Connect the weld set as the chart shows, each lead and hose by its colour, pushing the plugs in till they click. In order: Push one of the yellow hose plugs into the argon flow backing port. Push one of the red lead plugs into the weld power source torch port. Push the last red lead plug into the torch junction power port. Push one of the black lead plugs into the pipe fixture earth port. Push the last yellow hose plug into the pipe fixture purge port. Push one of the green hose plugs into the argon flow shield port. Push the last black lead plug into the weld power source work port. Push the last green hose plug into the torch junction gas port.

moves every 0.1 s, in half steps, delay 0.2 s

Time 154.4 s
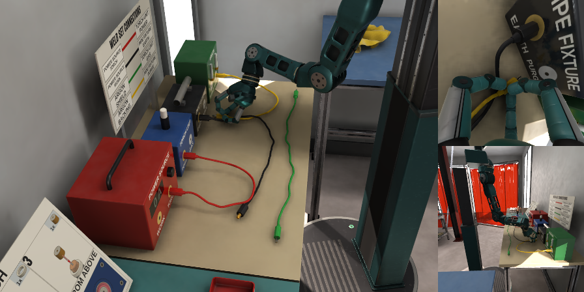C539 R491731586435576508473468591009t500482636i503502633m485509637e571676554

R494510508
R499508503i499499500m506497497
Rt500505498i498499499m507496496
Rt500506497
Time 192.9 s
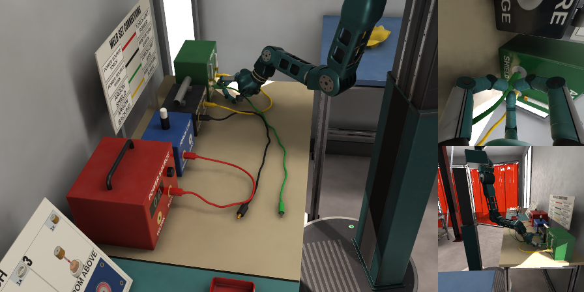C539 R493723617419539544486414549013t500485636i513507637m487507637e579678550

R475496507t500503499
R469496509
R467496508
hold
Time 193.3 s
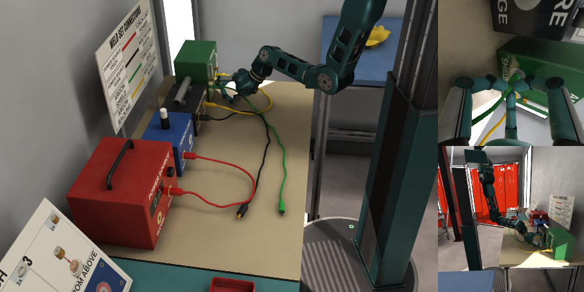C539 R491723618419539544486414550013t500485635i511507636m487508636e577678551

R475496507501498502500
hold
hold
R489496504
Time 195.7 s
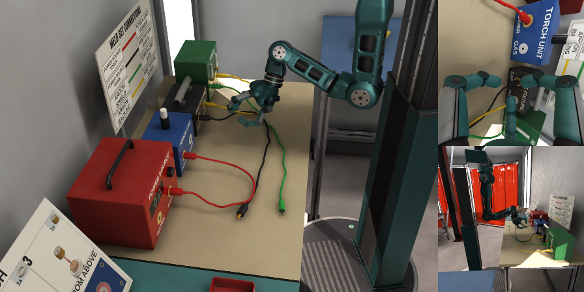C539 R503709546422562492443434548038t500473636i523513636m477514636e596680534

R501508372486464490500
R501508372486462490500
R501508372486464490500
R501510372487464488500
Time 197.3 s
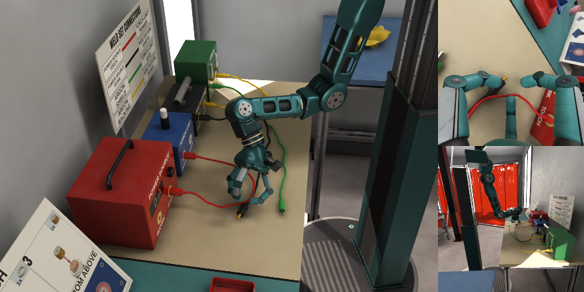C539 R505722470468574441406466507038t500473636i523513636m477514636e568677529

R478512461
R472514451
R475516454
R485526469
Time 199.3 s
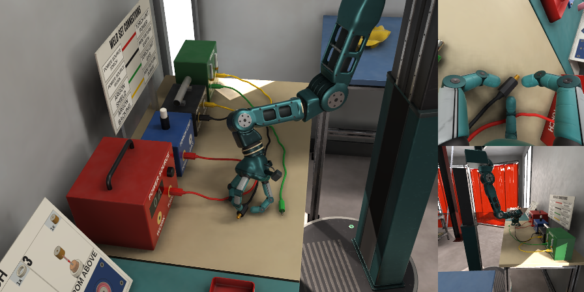C539 R505732471469574441406466507042t500471636i525514636m475514637e569677529

Rt500503500i498499500m502499500
R500502500t500505500i496498500m504498500
R500504500500502500500t500505500m504498500
R500506500t500504500i496498500m504497500
R502508499500502500500t500503500i496498500m504497500
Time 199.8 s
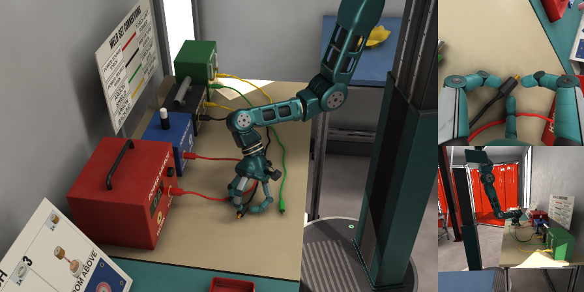C539 R505732471469574441406466507037t500474636i523514636m476514636e568677529

R500508500i496498500m504497500
R498510501t500503500i496498500m504498500
Rt500503501i496498500m504498500
Rt500503501i496498500m504498500
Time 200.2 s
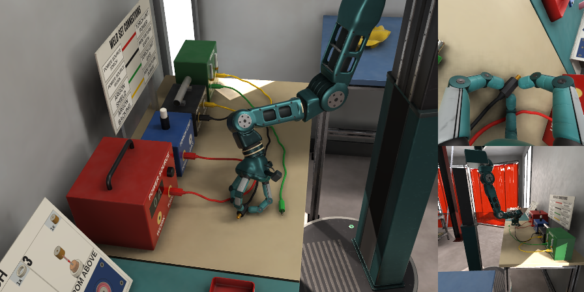C539 R505732471469574441406467508026t500478636i518511636m482510636e568677529

Rt500498500i496498500m499500500
R499508498i496498500
Ri496498500
Rt500503499i497498498m504498498
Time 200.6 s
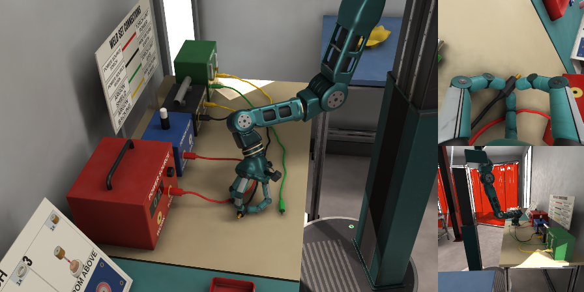C539 R505732471468574441406466508021t500479636i514508636m483510636e568677529

Rt500505499i496498497m506497497
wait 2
R500502500t500504498i496498498m506496497
R500496500t500505497i496497498m507496496
R500486500t500506497i495497498m508495496
R499478498500502500500i495497498m509495495
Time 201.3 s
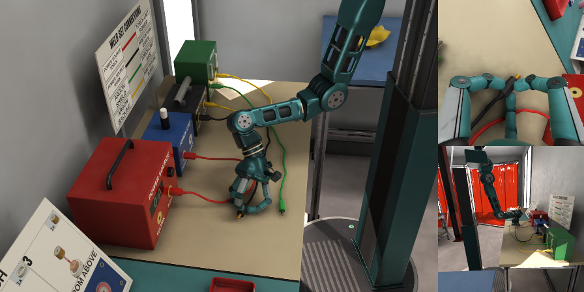C539 R505732471468574441406466508019t500480636i512507634m484509637e569677529

R497474491501508502500t500508496i495497498m510494494
R491474480499516504500t500509495i495497497m511494493
R480474469500524506500
R470474462498532507500
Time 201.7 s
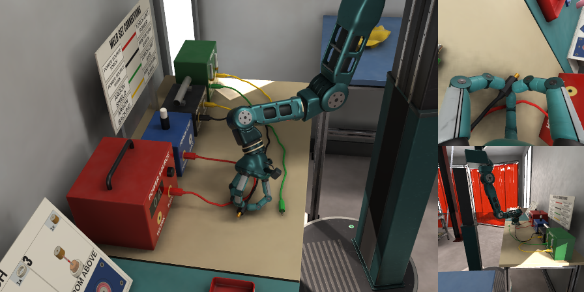C539 R504728470465574443407466512016t500480637i509505633m484509637e570677529

R458476460498540507500
R452480462496544508500
R449482465496548508500t500510494i496498498m512493491
R448484467496548506500t500511493i495497498m513492490
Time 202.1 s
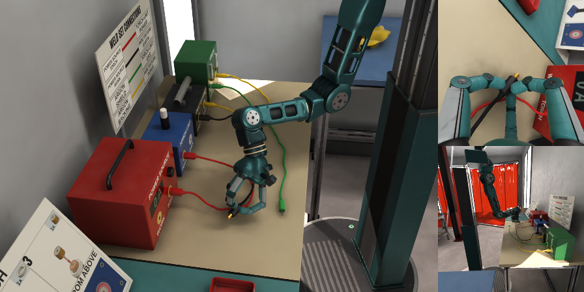C539 R498724464451573451413462531015t500480637i508504632m484509638e570677527

R445486471494550506500t500512492i494496497m515492489
R445490477494550506500
R443492482494550508500
R440494487494548508500i495497498
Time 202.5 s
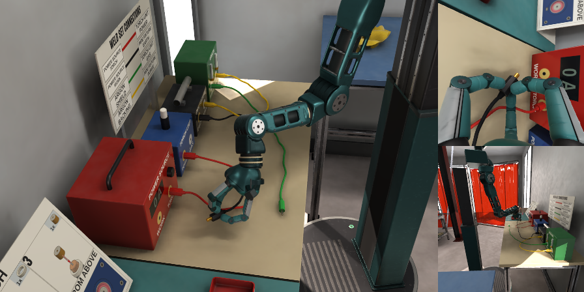C539 R487720457434569470431460560014t500480638i507504631m485509638e567676522

R440498494493548509500
R440502498493546509500
R445506500494542508500
R452508502498536505500
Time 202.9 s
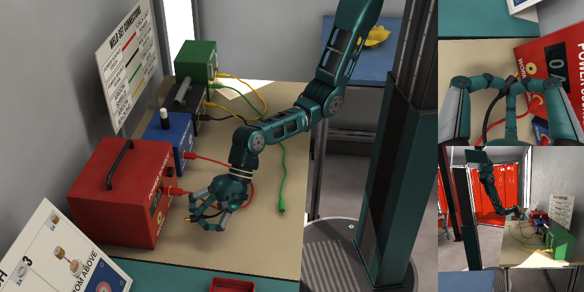C539 R472719455423563496463460584014t500480638i506504631m485509638e561672513

R463510503499528504500i497498499m514491488
R473510501502520506500
R485506501501510504500
hold
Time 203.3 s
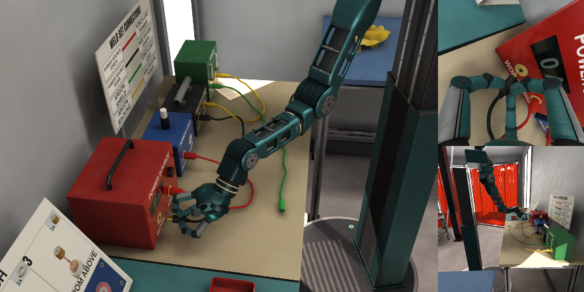C539 R463720456421560512484460590014t500480638i506503631m485509638e555667508

R500500500
hold
Ri497498500m514490488
R500500500500502500500t500513491m514490487
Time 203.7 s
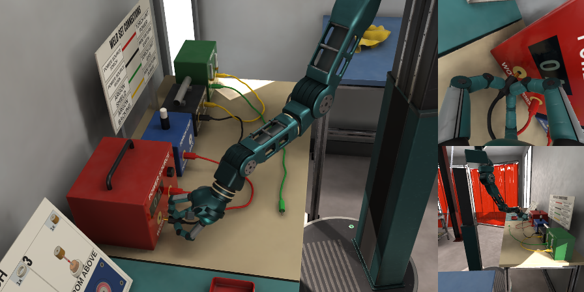C539 R461721456421559516488460591014t500480638i506503631m485509638e554666506

R496498501499504492500m514490488
R491498503497508484500i497498500m514490487
R487498507495510479500m514490488
R489500506496510478500m514490488
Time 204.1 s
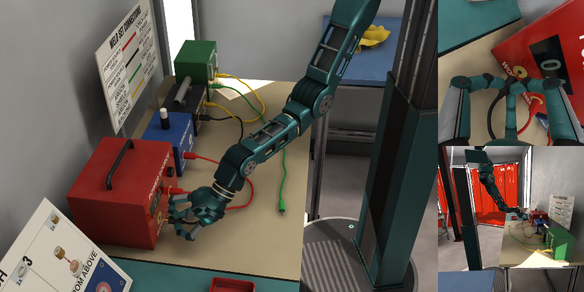C539 R461721456423562517488460591014t500480638i506504631m485509638e551664505

Ri498498501m514490488
R498498501499502496500m514490488
Rm514490487
Rm514490487
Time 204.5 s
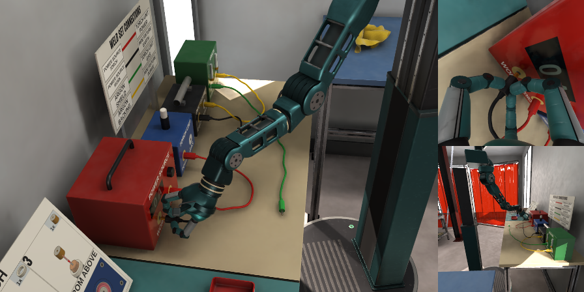C539 R459722457432570519489464592014t500480638i506504631m485509638e547661503

Rm514490487
Rm514489487
R496502501501500504500m514489487
R496502501502500506500m514489487
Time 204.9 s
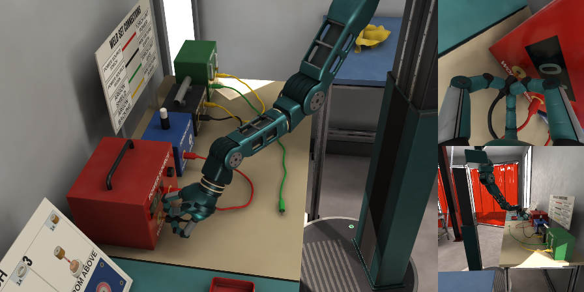C539 R460721458432571519489464593014t500480638i506504631m485509638e548661503

R496502501i498498501m514489487
R494502502t500513490i498498501m514489487
R492500503i498498501m514489487
R492500503i498498501m514489487
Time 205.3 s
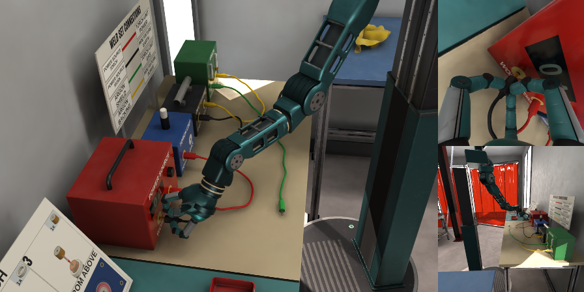C539 R459722458430569519489463592014t500480638i506504631m485509638e547661503

R492500501i498498501m514489487
R492500501i499499502m514489487
Ri499499502m514489487
Ri499499502m514489487
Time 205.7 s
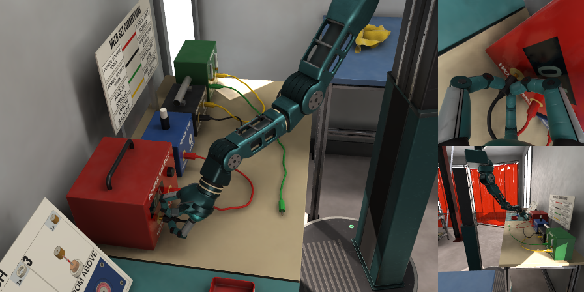C539 R458722458430569519489463592014t500480638i506504631m485509638e546660503

Ri499499502m514489487
Ri499499502m514488487
R494500500m514488487
R490500501i499499503m514488487
R486500503500500506500t500510492i499499502m511491490
R494500500505494526500t500504498i500500501m504497497
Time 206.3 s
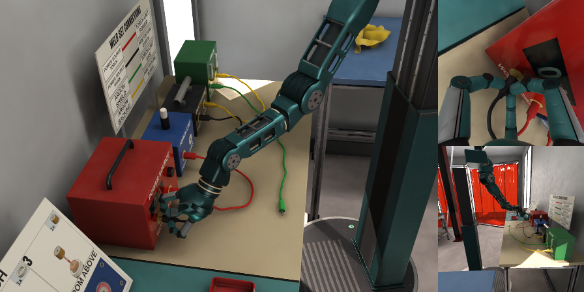C539 R457722458430569519489463592014t500480638i506504631m485509638e546660503

R501498497510490545500t500499500i501500500m499500500
R511496494510490539500t500499500m499501500
R518498491505494521500t500498500i502501500m498501500
R527502493501498508500t500497500i503502500m498501499
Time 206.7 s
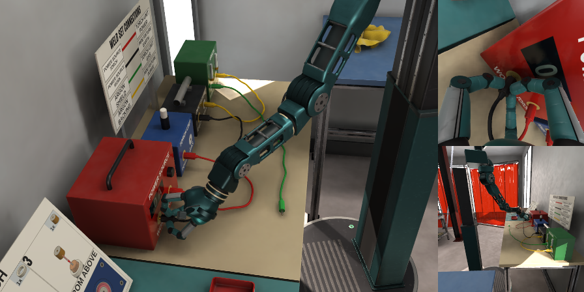C539 R457721458415550518494456590016t500479638i506504631m483510638e552664505

R531504493t500494500i507504502m496502499
R521502495t500491499i514508503m492505498
Ri515509504
Rt500496499i512507503
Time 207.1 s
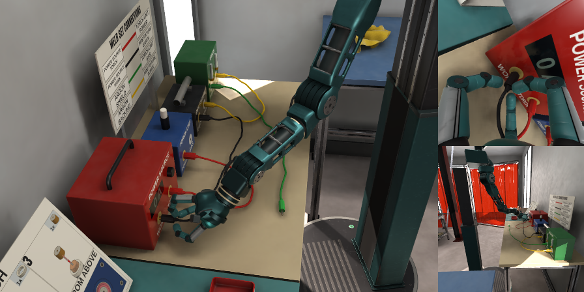C539 R462721457413547518494456589029t500473638i513508633m479512637e557667506

Rt500500499i507504502
R501502502i498499501m503498500
R500508506t500506500i495497501m508495500
R497512510t500510500i491495500m510494500
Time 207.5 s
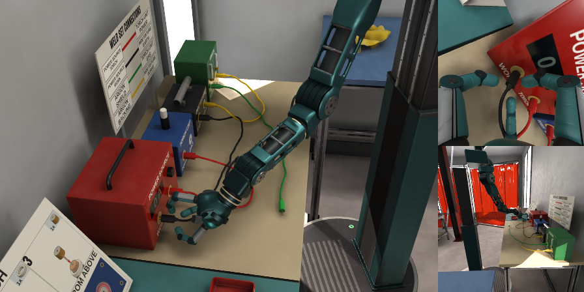C539 R462721457413547518494456589043t500469636i525514636m474515636e557667506

R496508506t500511500i491495500m510494500
R494502500t500510500i496498500m505497500
R492498496i496498500m504498500
R488496496t500500498i495497497m506497497
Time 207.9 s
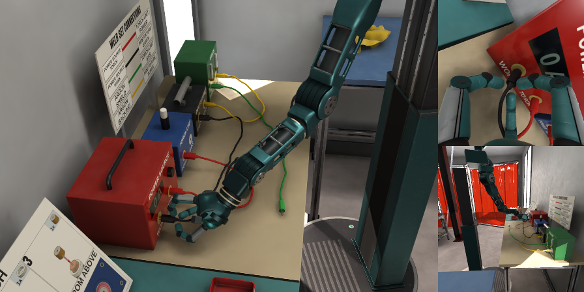C539 R461723458414547518494456589020t500481636i515509636m485509637e556667506

R487496498t500499500i498499500m502499500
R486498503t500501499i498499498m503498498
R480494503t500503499i497498498m503498498
R473496503
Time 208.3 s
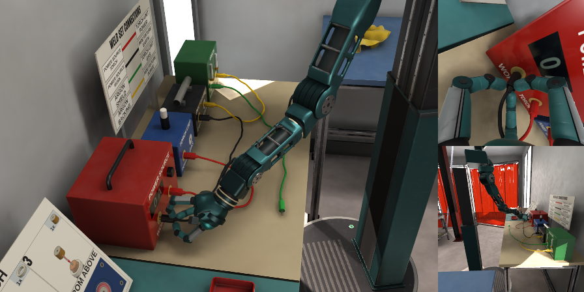C539 R460723457414547518494456589015t500482636i513507635m487507635e555666505

R470496504m503498500
R468498505
R472500506
R475498507i498499500
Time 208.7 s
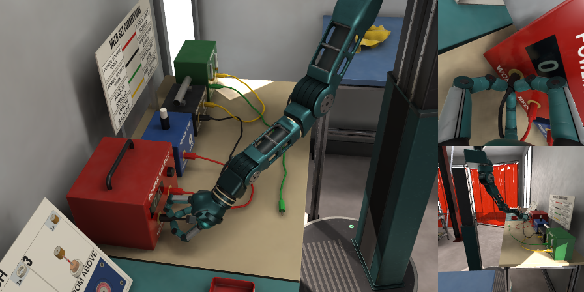C539 R458722457414547518494456589013t500484634i512507634m488507632e552664504

hold
hold
R489496504
R499496503
R503498501t500499500i501500500m499500502
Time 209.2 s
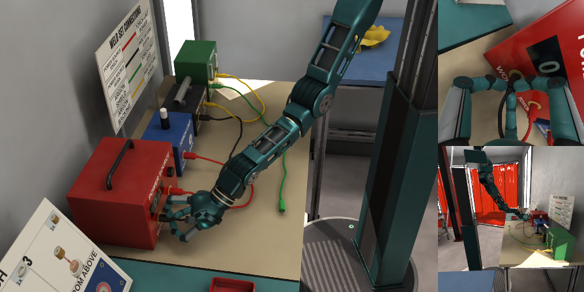C539 R458722457414547518494455589013t500484634i512507634m488507632e552665504

R506498500t500494501i506503501m493504503
R514492497t500491502i509505502m490506504
R521484495i509505502m490506503
R528470494501500497500m494503501
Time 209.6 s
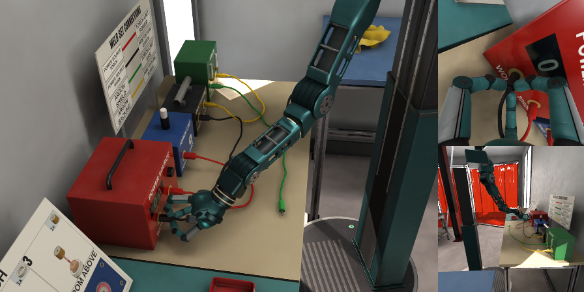C539 R459722458414547518495456589019t500481635i515509635m486508635e555666505

R530456494500500494500
R533460492497500492500
R534476494497500492500
R523492498
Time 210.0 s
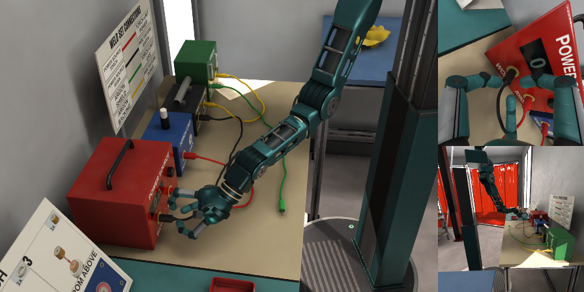C539 R464716456415549518493456589034t500475637i522513637m478513636e559669507

R508496499
hold
hold
hold
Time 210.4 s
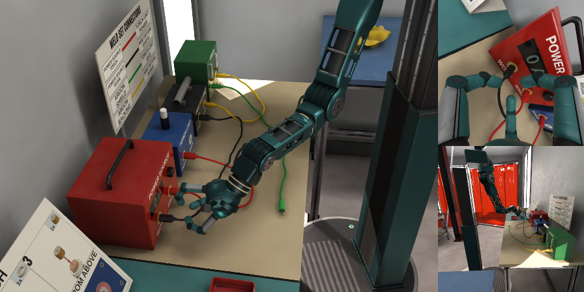C539 R469713455416552517492457590034t500475637i522513637m478513636e562670509

R500490500e497488499
R500474500e499472498
R500458500e500460500
R501454502e500456500
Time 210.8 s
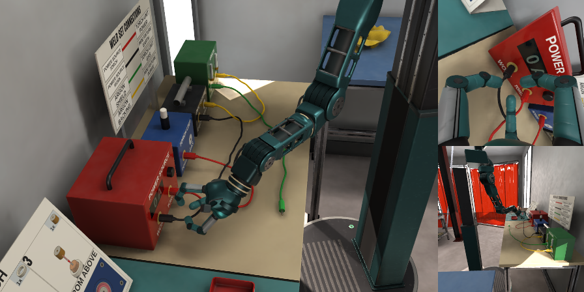C539 R469712456416552517492457590035t500475637i522513637m478513636e562670509

R501458502e500454500
R500470500e497466499
hold
hold
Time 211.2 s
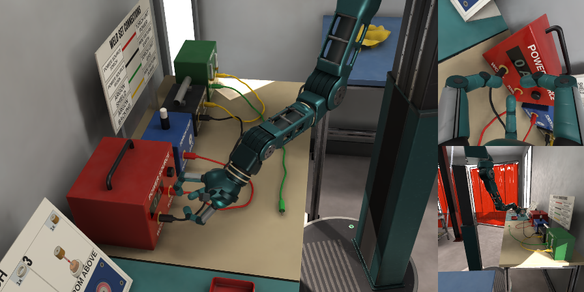C539 R469702456416552517492457590035t500475637i522513637m478513636e562659509

R513500506501492496500
R529500515501482491500
R549504523504470488500
R563508527506462487500
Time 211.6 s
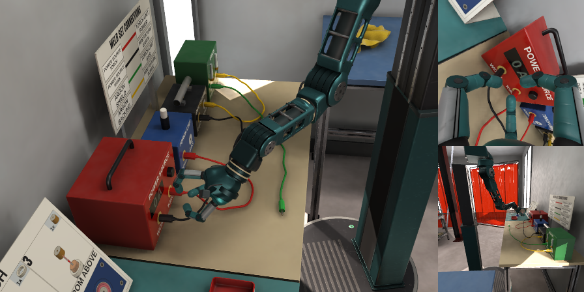C539 R470702456416553516490457590035t500475637i522513637m478513636e562660510

R576512530508454487500
R585514531511448488500
R590518534511444490500
R590520534511444490500
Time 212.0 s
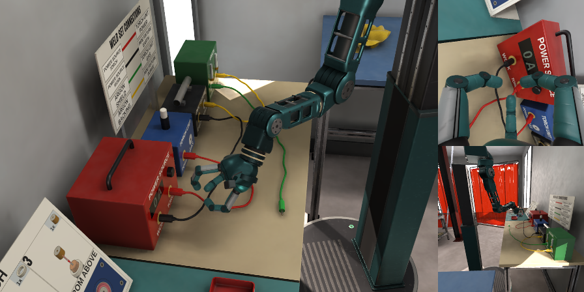C539 R482704460420560496463456582034t500475637i522513637m478513636e571665521

R590522534511444490500
R590524534511444490500
R590528532509444490500
R588532532509444488500
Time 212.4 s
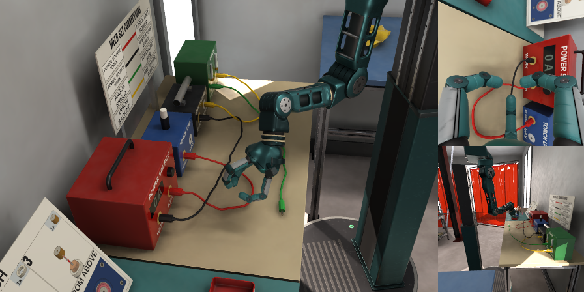C539 R505708467434568468428455552034t500475637i522513637m478513636e585668534

R585538531508444487500
R580544529507446485500
R569548526505450485500
R555548523504456486500
